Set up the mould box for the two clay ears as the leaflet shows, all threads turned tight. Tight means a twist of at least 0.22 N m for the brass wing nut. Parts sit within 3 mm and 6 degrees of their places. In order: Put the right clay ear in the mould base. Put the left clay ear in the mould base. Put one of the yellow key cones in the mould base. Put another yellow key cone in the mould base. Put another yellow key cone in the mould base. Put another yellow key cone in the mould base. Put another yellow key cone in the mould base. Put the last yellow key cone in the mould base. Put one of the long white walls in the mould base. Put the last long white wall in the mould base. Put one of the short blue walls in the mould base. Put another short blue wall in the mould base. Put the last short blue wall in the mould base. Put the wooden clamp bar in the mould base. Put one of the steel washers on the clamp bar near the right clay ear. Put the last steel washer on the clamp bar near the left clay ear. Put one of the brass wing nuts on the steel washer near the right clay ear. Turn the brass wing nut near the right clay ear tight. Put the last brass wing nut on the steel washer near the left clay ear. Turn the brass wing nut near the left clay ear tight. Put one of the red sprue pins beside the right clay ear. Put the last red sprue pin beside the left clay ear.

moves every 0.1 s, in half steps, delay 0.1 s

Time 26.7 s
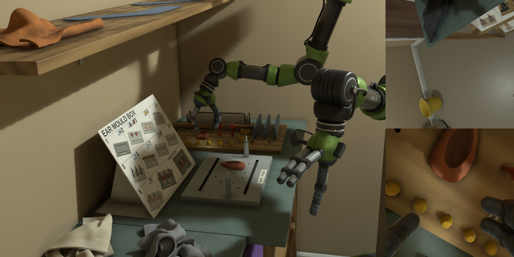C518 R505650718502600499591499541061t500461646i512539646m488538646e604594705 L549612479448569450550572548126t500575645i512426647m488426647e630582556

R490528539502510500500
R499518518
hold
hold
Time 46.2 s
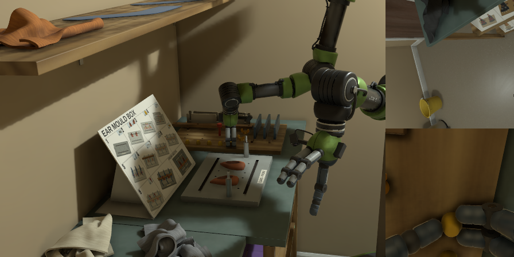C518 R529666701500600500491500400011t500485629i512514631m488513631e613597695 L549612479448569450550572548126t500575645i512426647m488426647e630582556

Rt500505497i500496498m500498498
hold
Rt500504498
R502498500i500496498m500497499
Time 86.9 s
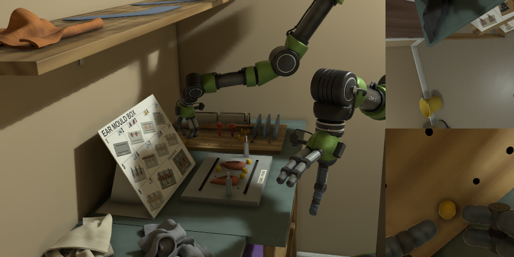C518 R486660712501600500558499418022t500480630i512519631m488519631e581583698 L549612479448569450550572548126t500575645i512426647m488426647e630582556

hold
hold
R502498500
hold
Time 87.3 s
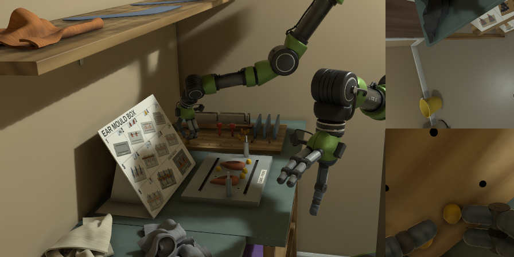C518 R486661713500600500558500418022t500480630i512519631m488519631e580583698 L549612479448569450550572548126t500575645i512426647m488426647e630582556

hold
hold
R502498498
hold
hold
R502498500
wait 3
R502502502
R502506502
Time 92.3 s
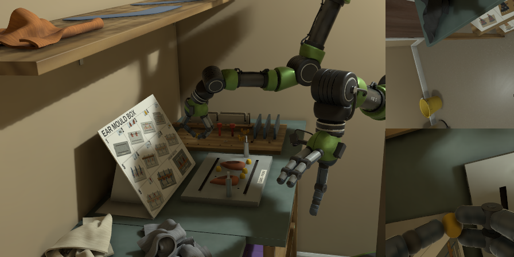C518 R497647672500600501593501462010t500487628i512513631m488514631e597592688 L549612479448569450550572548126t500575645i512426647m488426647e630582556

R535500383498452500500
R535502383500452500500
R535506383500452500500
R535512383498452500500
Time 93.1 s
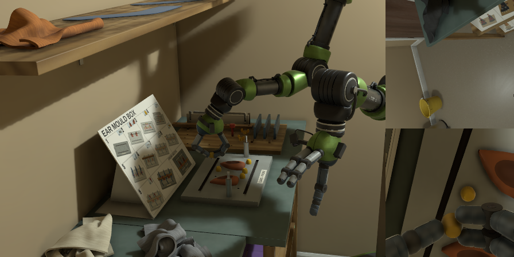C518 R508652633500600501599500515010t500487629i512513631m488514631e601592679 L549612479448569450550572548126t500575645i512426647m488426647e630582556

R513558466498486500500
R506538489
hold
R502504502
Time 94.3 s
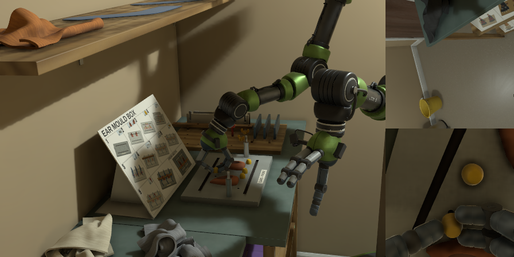C518 R510661626500600500597500524010t500486629i512513631m488514631e599590676 L549612479448569450550572548126t500575645i512426647m488426647e630582556

hold
hold
R502500502501498496500
R502502502502498488500
R502504502503498486500
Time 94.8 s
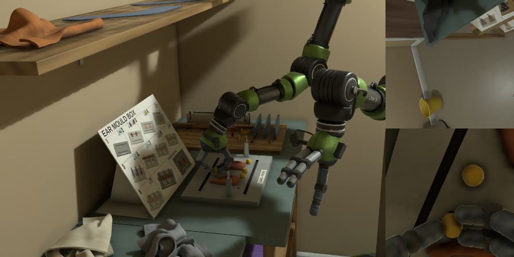C518 R510661627500600500597500524010t500486629i512513631m488514631e599590676 L549612479448569450550572548126t500575645i512426647m488426647e630582556

R502508502
R502510502
R502512502
R502510502
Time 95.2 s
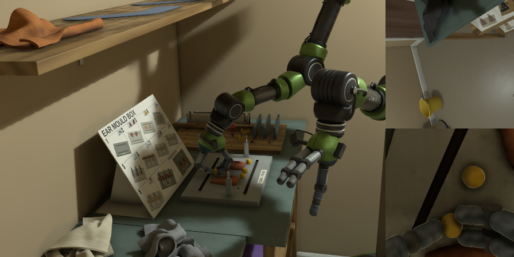C518 R510663627507600501597493525010t500486629i512513631m488514631e596589675 L549612479448569450550572548126t500575645i512426647m488426647e630582556

R502510502
R502510502
Rt500503500m500494496
hold
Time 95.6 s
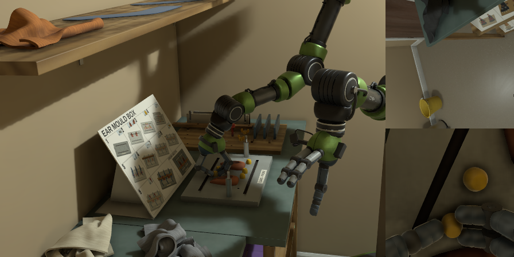C518 R510665627507600501597493525010t500486629i512513631m488513631e595588675 L549612479448569450550572548126t500575645i512426647m488426647e630582556

hold
Rt500502500i500496498m500496498
Rt500501499i500499499m500499499
Rt500499500i500501500m500501500
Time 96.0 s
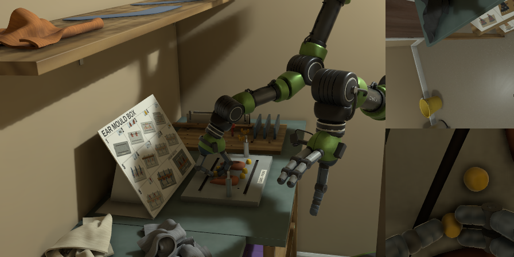C518 R510665627506600501597494525010t500486629i512513631m488514631e595588675 L549612479448569450550572548126t500575645i512426647m488426647e630582556

Rt500498500i500502500m500502500
Rt500496500i500504500m500504500
Rt500495500i500504500m500504500
Rt500495500i500504500
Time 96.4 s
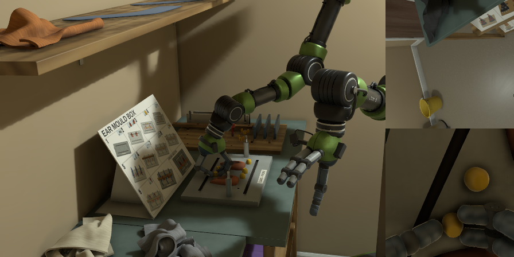C518 R510665627506600501597493525015t500484628i512516631m488516631e595588675 L549612479448569450550572548126t500575645i512426647m488426647e630582556

Rt500496501i500502500m500502500
R502494502t500497501
R502478502t500497501
R502454502
R499420506500502500500t500500501
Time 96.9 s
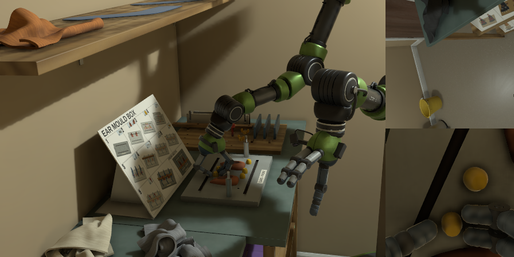C518 R510664627506600501597493525022t500480629i512519631m488519631e596588675 L549612479448569450550572548126t500575645i512426647m488426647e630582556

R498396512
R493380525500504500500t500501500
R486376538500506500500
R478384559500510500500
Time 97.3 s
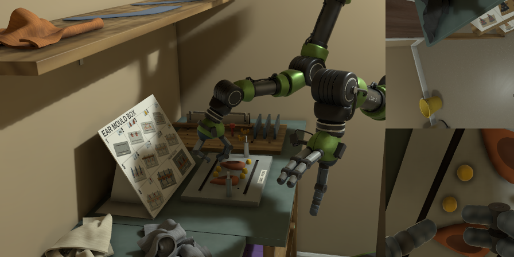C518 R509649628506600501597494524023t500480630i512519631m488519631e597590676 L549612479448569450550572548126t500575645i512426647m488426647e630582556

R473396578500512500500
R465416597500514500500
R460436610500518502500
R454460619502520502500
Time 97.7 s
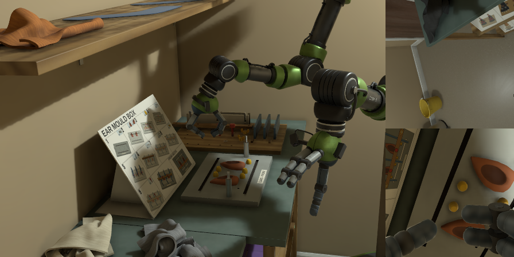C518 R505632639506600500598494518022t500480629i512519631m488519631e596590680 L549612479448569450550572548126t500575645i512426647m488426647e630582556

R454476623502520502500
R453488627502520502500
R453494627500520502500
R452498629499522504500
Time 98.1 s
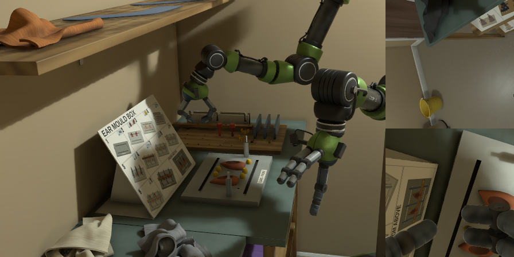C518 R497626659504600500600496507022t500480629i512519631m488519631e593589685 L549612479448569450550572548126t500575645i512426647m488426647e630582556

R452500629501522504500
R452500629501522504500
R453504627502520502500
R453510625501520504500
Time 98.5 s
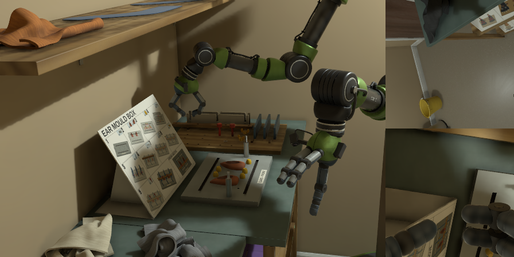C518 R489626680503600499600497494022t500480629i512519631m488519631e589588691 L549612479448569450550572548126t500575645i512426647m488426647e630582556

R454524623501520504500
R457544616501520504500
R461564607502518502500
R468586590502514502500
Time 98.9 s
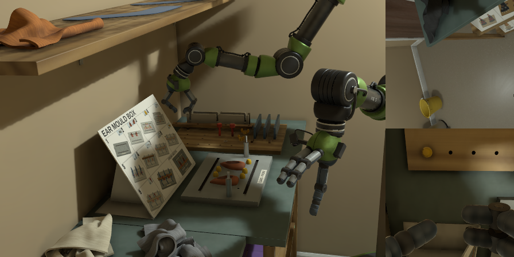C518 R480630700501600499598499483022t500480629i512519631m488519631e583585698 L549612479448569450550572548126t500575645i512426647m488426647e630582556

R476604571502512502500
R484614550
R492614531502506502500
R497596516
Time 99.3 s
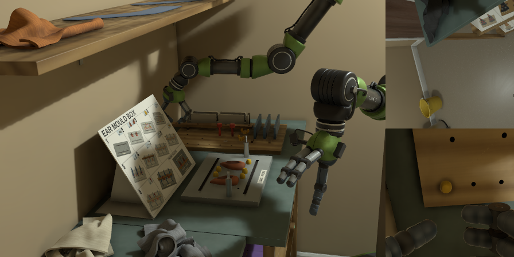C518 R475646714501600500597499475022t500480629i512519631m488519631e578582702 L549612479448569450550572548126t500575645i512426647m488426647e630582556

R501574506
R502542502
hold
hold
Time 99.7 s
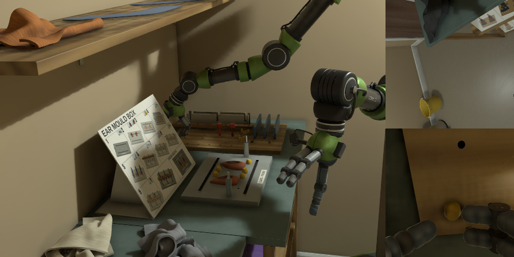C518 R475660716500600500597500474022t500480629i512519631m488519631e574578703 L549612479448569450550572548126t500575645i512426647m488426647e630582556

hold
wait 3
R502498498
hold
hold
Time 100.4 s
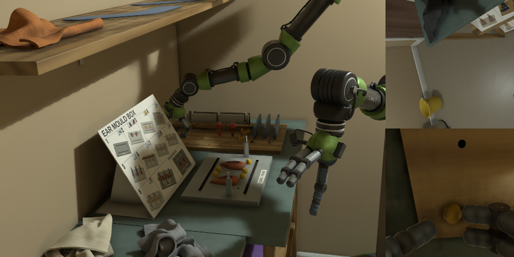C518 R475661716500600500597500474022t500480629i512519631m488519631e574578703 L549612479448569450550572548126t500575645i512426647m488426647e630582556

hold
R504498501
R504502501
R504508501
R504512501
R502512500
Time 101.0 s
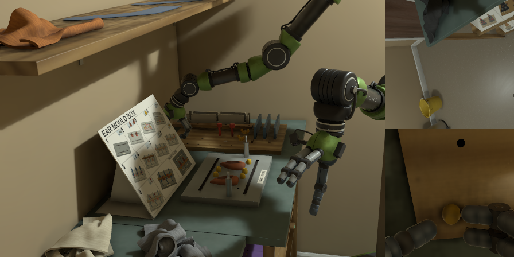C518 R475661715500600500597500474022t500480629i512519631m488519631e574578703 L549612479448569450550572548126t500575645i512426647m488426647e630582556

R502510500
R502510500
R504510501
R504512501
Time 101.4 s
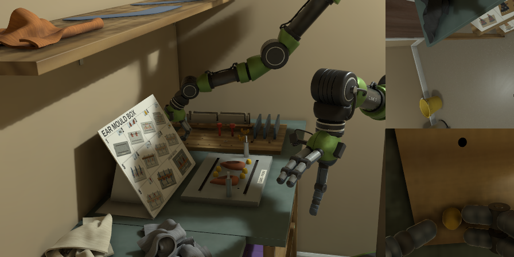C518 R475664716500600500597500474022t500480629i512519631m488519631e573578703 L549612479448569450550572548126t500575645i512426647m488426647e630582556

R502512500
R502510500
R502506500
hold
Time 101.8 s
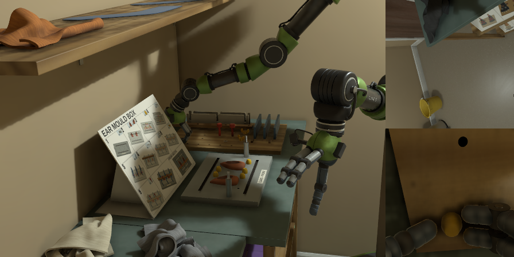C518 R475666716500600500597500474022t500480629i512519631m488519631e572576703 L549612479448569450550572548126t500575645i512426647m488426647e630582556

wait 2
Rt500504501i500495500m500495500
hold
Rt500505501i500495500m500495500
Rt500505500i500495500m500494500
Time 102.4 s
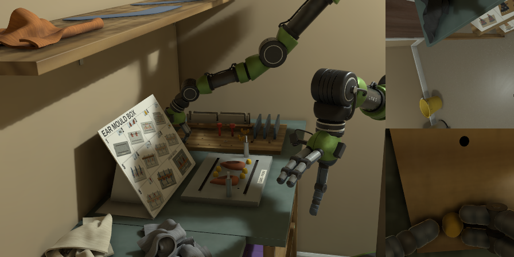C518 R475666716500600500597500474016t500483629i512516631m488516631e571576704 L549612479448569450550572548126t500575645i512426647m488426647e630582556

Rt500505500i500495500m500494500
Rt500501499i500499499m500499499
Rt500503498i500498498m500498498
Rt500505496i500496497m500497497
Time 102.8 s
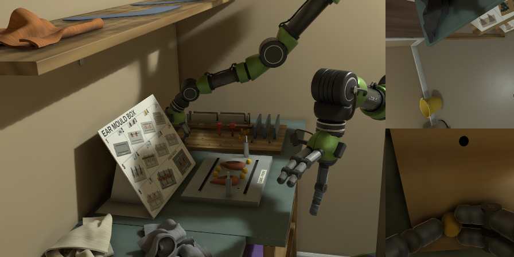C518 R475666715500600500597500474011t500485630i512513631m488513632e571576703 L549612479448569450550572548126t500575645i512426647m488426647e630582556

Rm500496497
R504496501
R504492501
R504488501
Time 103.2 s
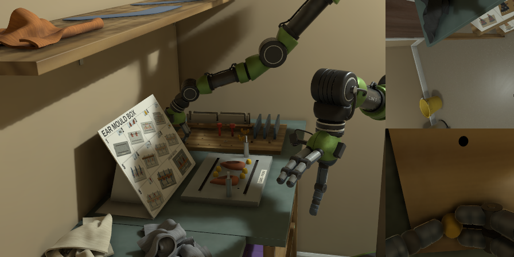C518 R475666715500600500597500474010t500486628i512513631m488513631e571576703 L549612479448569450550572548126t500575645i512426647m488426647e630582556

R502478500
R502460498
R505436493
R512410480
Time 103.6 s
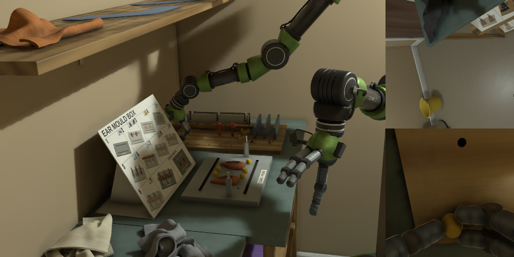C518 R475662715500600500597500474010t500487628i512513631m488513631e573578703 L549612479448569450550572548126t500575645i512426647m488426647e630582556

R522392459500498500500
R533396433500496500500
R544410409
R552434390498496498500
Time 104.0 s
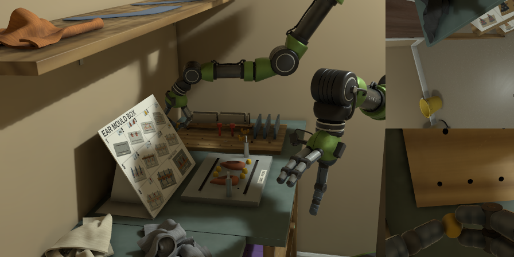C518 R478646708499600500597501475010t500487628i512513631m488513631e581584701 L549612479448569450550572548126t500575645i512426647m488426647e630582556

R556456378498494498500
R559476373
R560488371500494500500
R560494369500494500500t500503499i500495497m500495497
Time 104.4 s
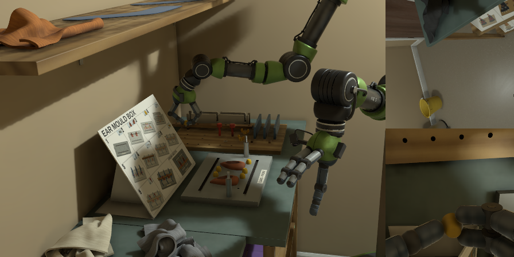C518 R487638688500600500597500478010t500487628i512513631m488513631e590589694 L549612479448569450550572548126t500575645i512426647m488426647e630582556

R562498369
R562500369500494498500
R562498371
R562500371498494500500
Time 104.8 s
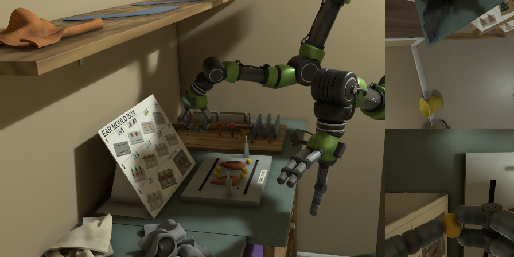C518 R497638666500600501598500481010t500486628i512513631m488513631e597591688 L549612479448569450550572548126t500575645i512426647m488426647e630582556

R560498371
R560500371498494500500
R560498371
R562500371500494500500
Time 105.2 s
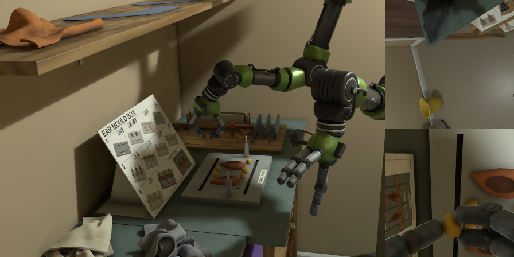C518 R507638644500600500599501484010t500486628i512513631m488513631e601592682 L549612479448569450550572548126t500575645i512426647m488426647e630582556

R560502371500494500500
R560508371
R559518373498494500500
R558536379
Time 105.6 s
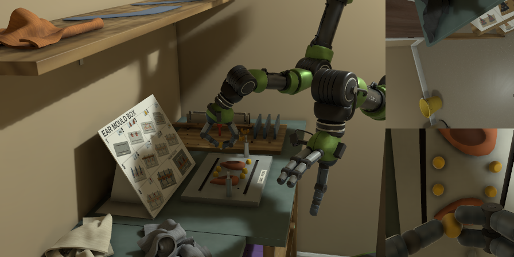C518 R516639623499600501599501487010t500486628i512513631m488513631e602591675 L549612479448569450550572548126t500575645i512426647m488426647e630582556

R554556390498496500500
R544582411498496500500
R533596435
R522592461
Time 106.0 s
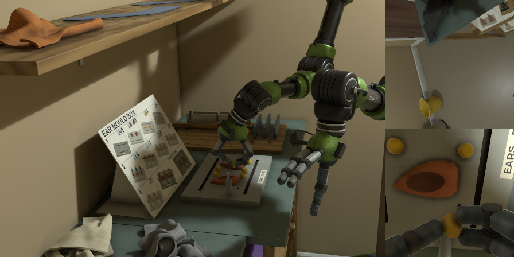C518 R525649605500600500599500489010t500486628i512513631m488513631e602588666 L549612479448569450550572548126t500575645i512426647m488426647e630582556

R512572482
R505542495
R502518502500500500500
hold
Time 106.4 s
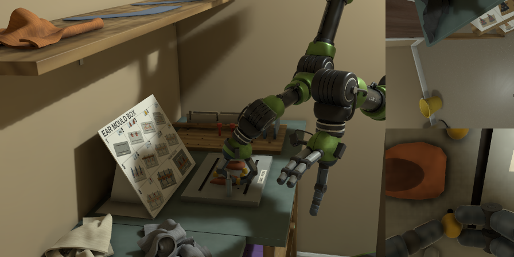C518 R527661601500600500599500490010t500486628i512513631m488513631e601586662 L549612479448569450550572548126t500575645i512426647m488426647e630582556

hold
hold
Rt500503500
hold
hold
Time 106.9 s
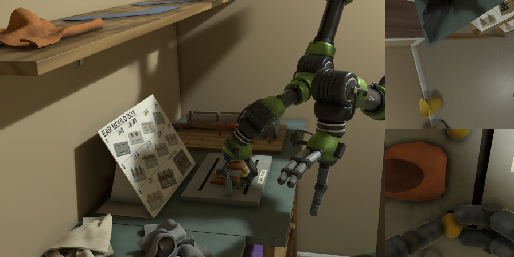C518 R526661601500600500599500489010t500486629i512513631m488513631e601586662 L549612479448569450550572548126t500575645i512426647m488426647e630582556

R501500504
hold
hold
hold
hold
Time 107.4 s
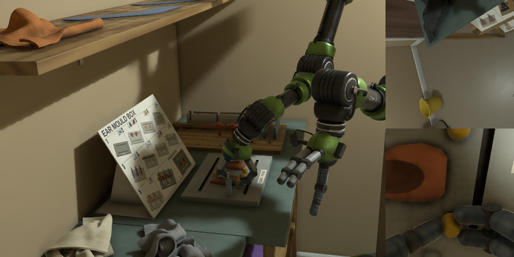C518 R526661601500600500599500489011t500486630i512513631m488513630e601586662 L549612479448569450550572548126t500575645i512426647m488426647e630582556

R500500502499498496500
R500500502497498493500
R500504502
R500508502
R502510502
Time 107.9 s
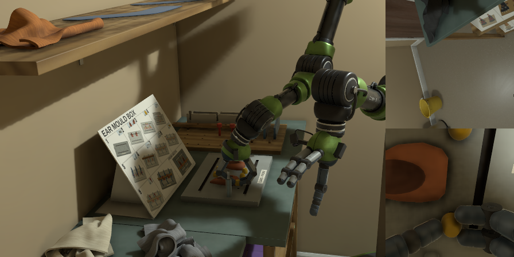C518 R526662601502600500599498490011t500486630i512513631m488513630e600586662 L549612479448569450550572548126t500575645i512426647m488426647e630582556

R502510502
R502512502
R502510502
hold
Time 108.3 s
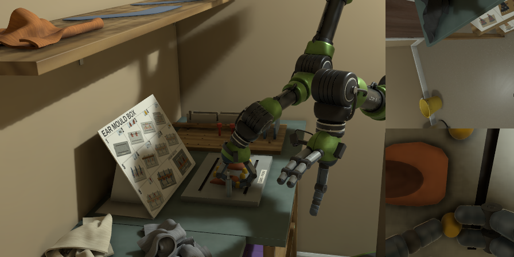C518 R526664601503600499599497490011t500486630i512513631m488513630e599585661 L549612479448569450550572548126t500575645i512426647m488426647e630582556

hold
hold
R502500502t500503499i500497498m500497499
Rt500501500i500499500m500499500
Rt500499500i500501500m500501500
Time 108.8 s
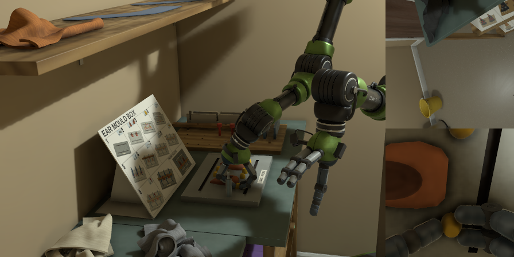C518 R526665601503600499599497490011t500486630i512513631m488513631e599585661 L549612479448569450550572548126t500575645i512426647m488426647e630582556

Rt500497500i500502500m500502500
Rt500496500i500504499m500504499
Rt500495501i500504500m500504500
Rt500496501m500503500
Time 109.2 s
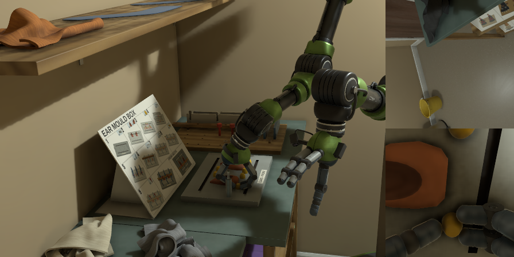C518 R526665601503600499599497490014t500484629i512515631m488515631e599585661 L549612479448569450550572548126t500575645i512426647m488426647e630582556

Rt500496501
R500496502i500501500
R500480502t500497501
R500458502
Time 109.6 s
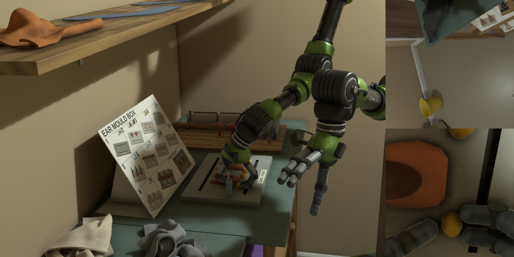C518 R526665601503600499599497490020t500481630i512518631m488518631e599585661 L549612479448569450550572548126t500575645i512426647m488426647e630582556

R502430502t500499500
R504420503t500501499
R503444505
R502478502
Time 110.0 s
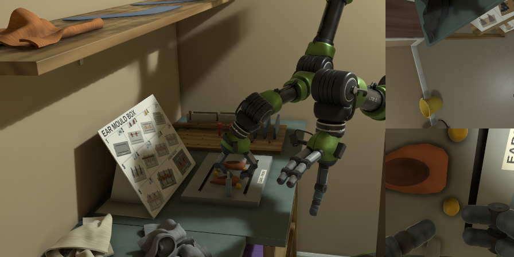C518 R526654601502600499599497490022t500479630i512518631m488518631e601587663 L549612479448569450550572548126t500575645i512426647m488426647e630582556

Rt500501500
hold
hold
hold
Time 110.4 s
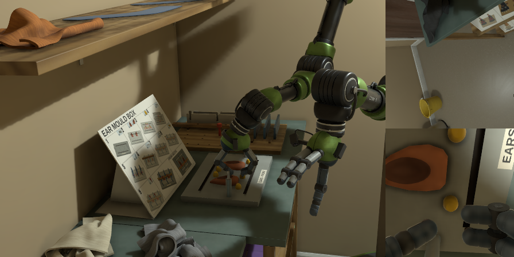C518 R526653601503600499599497490021t500480629i512518631m488518631e601587663 L549612479448569450550572548126t500575645i512426647m488426647e630582556

hold
Rt500497503i500503503m500503503
Rt500484513i500515512m500516512
Rt500464517i500536517m500536517
Rt500453513i500546513m500546513
Rt500464505i500540504m500539504
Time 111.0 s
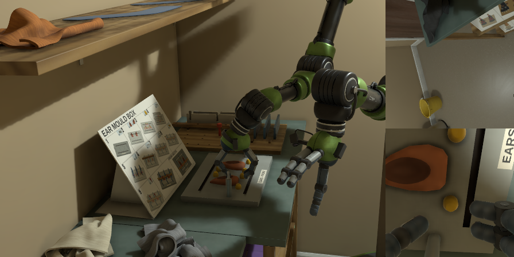C518 R526653601503600499599497490053t500464642i512534643m488534643e601587663 L549612479448569450550572548126t500575645i512426647m488426647e630582556

Rt500481499
Rt500491498m500510498
Ri500503499
Rt500498499i500500499m500500499
